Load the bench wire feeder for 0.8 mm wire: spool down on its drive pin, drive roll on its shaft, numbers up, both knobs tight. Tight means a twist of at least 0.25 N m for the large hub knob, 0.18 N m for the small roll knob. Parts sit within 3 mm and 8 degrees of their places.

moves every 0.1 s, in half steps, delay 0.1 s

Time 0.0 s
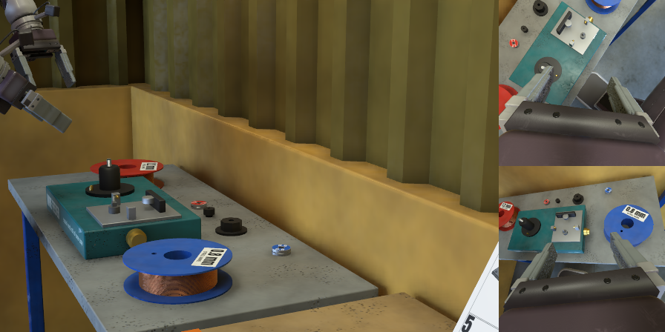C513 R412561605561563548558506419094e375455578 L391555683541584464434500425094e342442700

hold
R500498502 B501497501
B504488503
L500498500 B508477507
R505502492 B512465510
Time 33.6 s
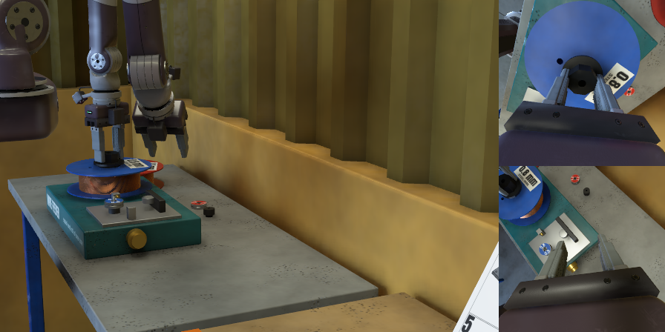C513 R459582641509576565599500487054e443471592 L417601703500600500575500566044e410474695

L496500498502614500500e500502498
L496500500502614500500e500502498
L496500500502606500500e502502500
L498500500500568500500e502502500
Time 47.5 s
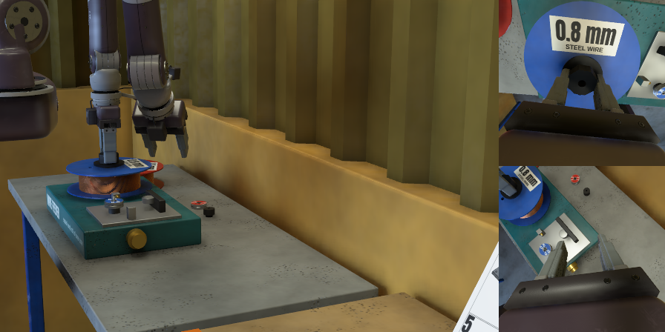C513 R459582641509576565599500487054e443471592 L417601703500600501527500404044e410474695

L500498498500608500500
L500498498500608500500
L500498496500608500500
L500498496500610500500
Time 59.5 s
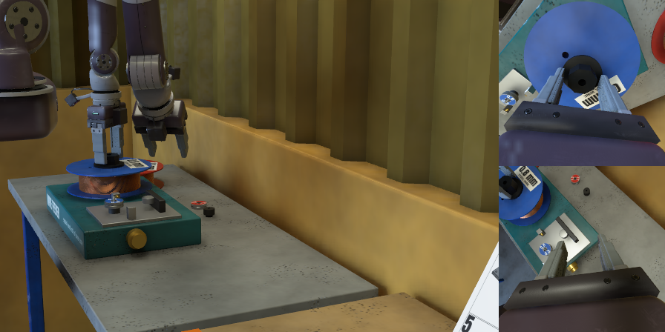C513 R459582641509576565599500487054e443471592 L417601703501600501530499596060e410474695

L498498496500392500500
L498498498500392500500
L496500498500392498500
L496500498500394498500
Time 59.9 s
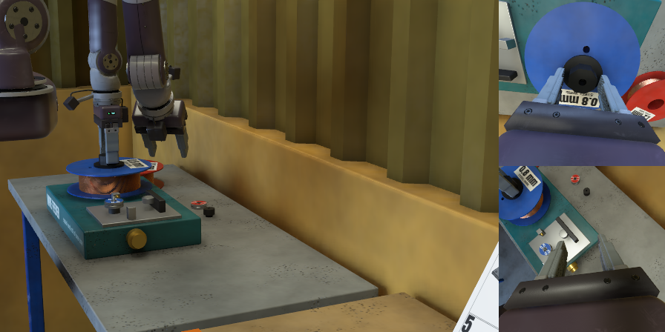C513 R459582641509576565599500487054e443471592 L417601703500600501454499589060e410474695

L498498496500394500500
L498498496500392500500
L498498498500392500500
L498498498500392500500
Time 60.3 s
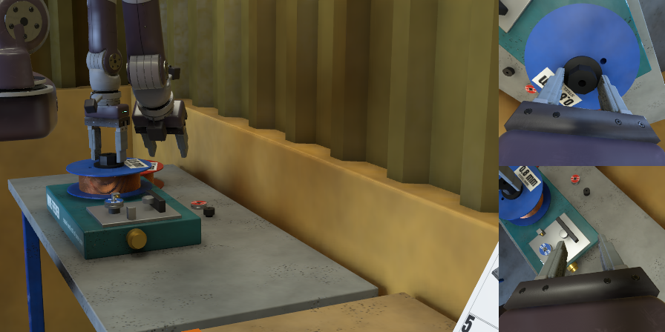C513 R459582641509576565599500487054e443471592 L417601703501600501405500530060e410474695

L500498498500392500500
L500498498500394500500
L498498498500394500500
L498496500500392500500
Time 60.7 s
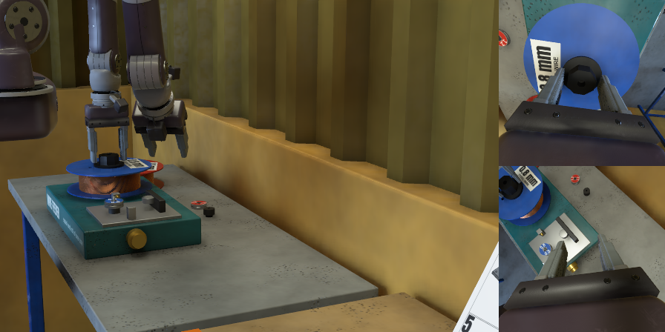C513 R459582641509576565599500487054e443471592 L417601703500600500411500454060e410474695

L498496498500392498500
L498498498500392498500
L498498498500392500500
L498498498500394500500
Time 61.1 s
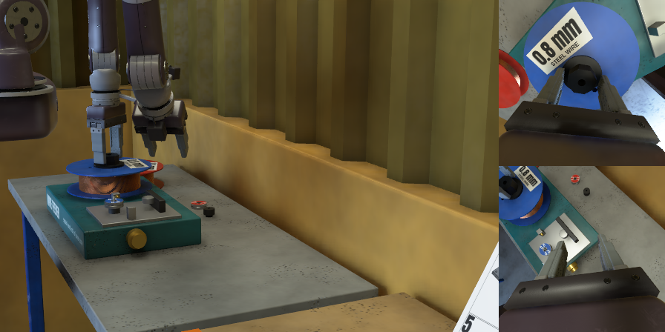C513 R459582641509576565599500487054e443471592 L417601703501600500470500405060e410474695

L500498496500400500500
L500498498500436500500
hold
L498498498500498500500
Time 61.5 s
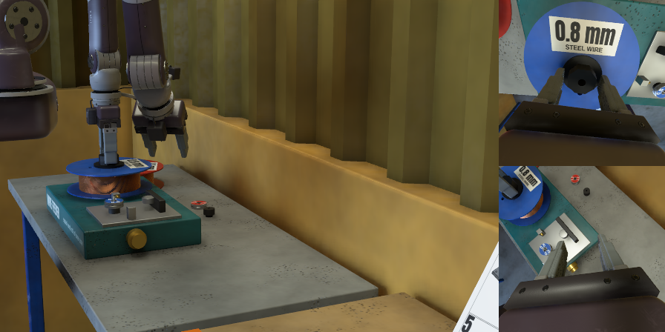C513 R459582641509576565599500487054e443471592 L417601703501600500536500407060e410474695

hold
L498498496
hold
hold
L498498498502500500460
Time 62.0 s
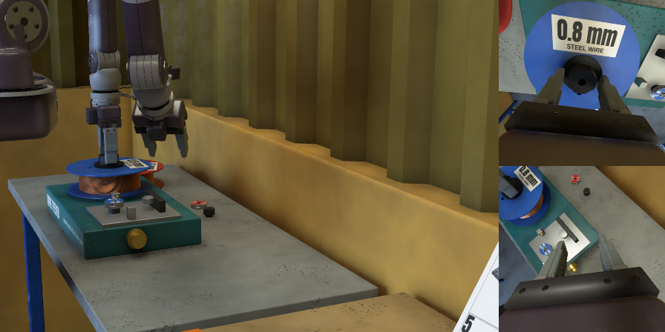C513 R459582641509576565599500487054e443471592 L417601703501600500536500407060e410474696

L498498498502500500460
L498498498500500500460
L498500496
hold
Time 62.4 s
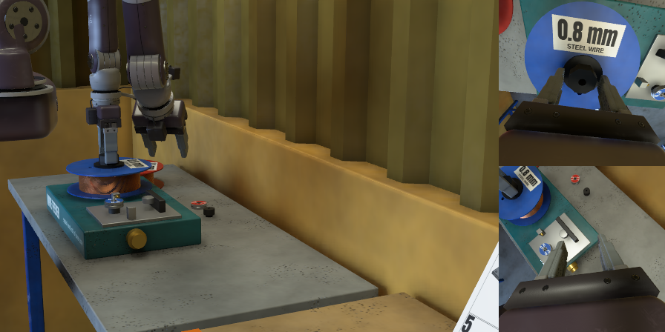C513 R459582641509576565599500487054e443471592 L417601703500600500537500407060e410474695

L500498498502500500460
L500498498502500500490
L500498498500500500490
L500498498500522500490
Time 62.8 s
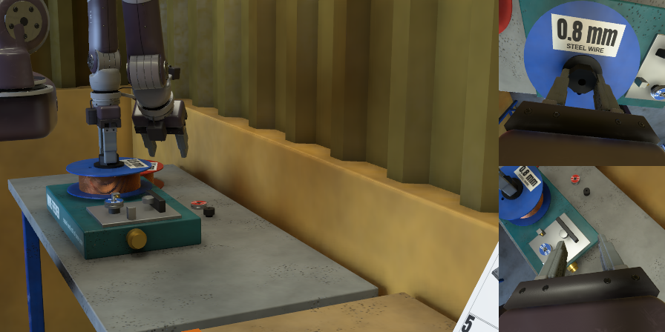C513 R459582641509576565599500487054e443471592 L417601703500600500537500407044e410474695

L500498498502562500500
L500498498502592500500
L500498498500602500500
L500498498500604500500
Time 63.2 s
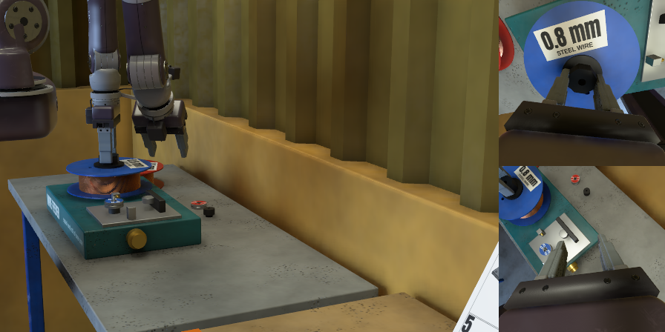C513 R459582642509576565599500487054e443471592 L417601703500600500491500400044e410474695

L500498496502604500500
L500498496502604500500
L500498496500602500500
L500498496500602500500
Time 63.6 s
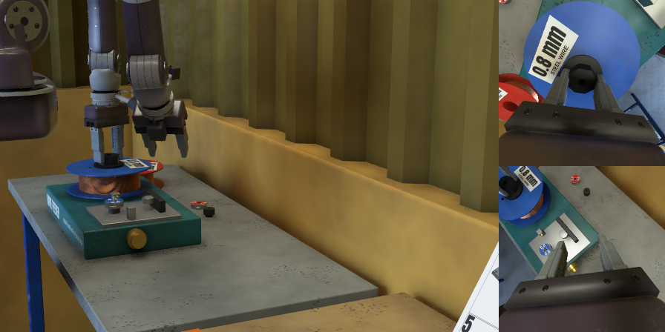C513 R459582642509576565599500487054e443471592 L417601703500600500426500433044e410474695

L500498494502604500500
L500498494502604500500
L500498494500604500500
L500498494500602500500
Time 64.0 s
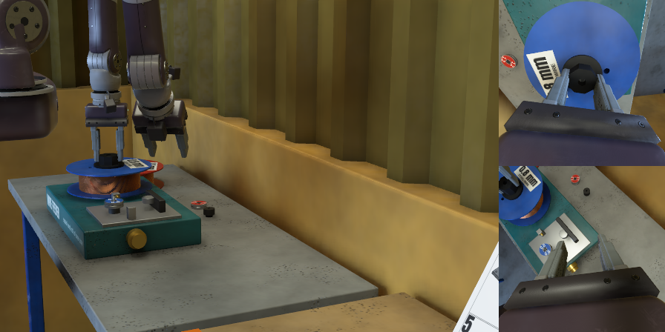C513 R459582642509576565599500487054e443471592 L417601703500600500400500501044e410474695

L498498494502602500500
L498498494502604500500
L498498494502604500500
L498498494500594500500
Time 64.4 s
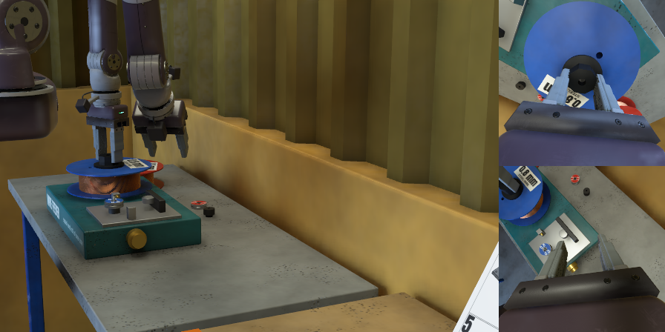C513 R459582641509576565599500487054e443471592 L417601703501600501427500568044e410474695

L496498496500576500500
L496496496500560500500
L496496496500548502500
L496496496500534502500
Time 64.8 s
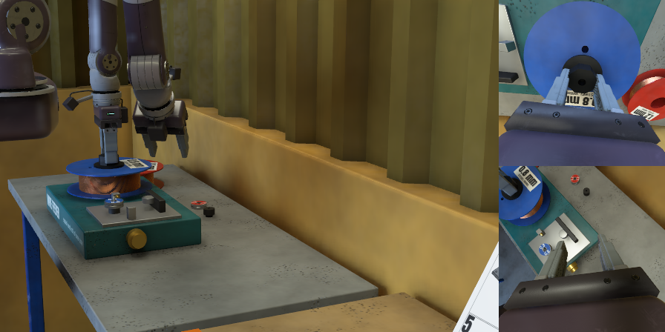C513 R460582641509576565599500487054e443471592 L417601703501600500469500595044e410474695

Le497502490
Le495502490
Le495502490
L496496496500508500500
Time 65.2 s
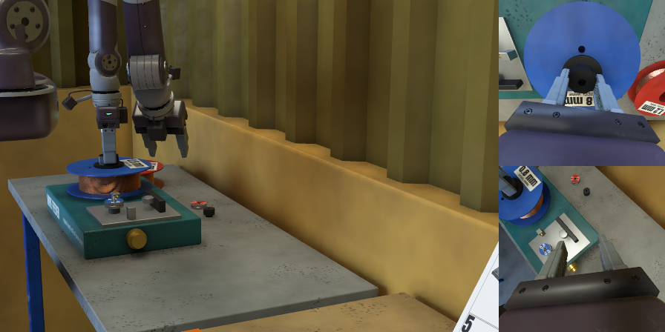C513 R459582641509576565599500487054e443471592 L417601703501600500477500597044e410474695

Le497502490
Le497502490
Le497502490
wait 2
L496496496500506502516
hold
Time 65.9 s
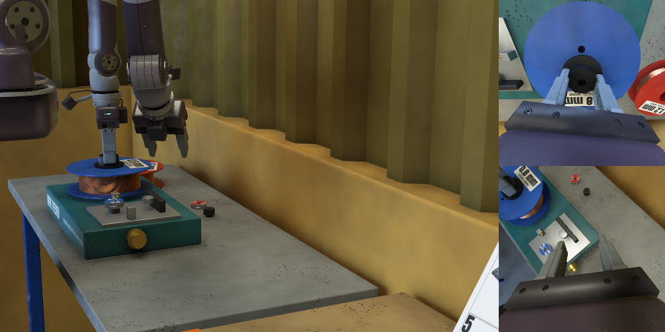C513 R459582641509576565599500487054e443471592 L417601703501600501478500597044e410474695

hold
L498498498500504500500
R504500494 L504492500
R513498489500504500500 L506478498502500500500
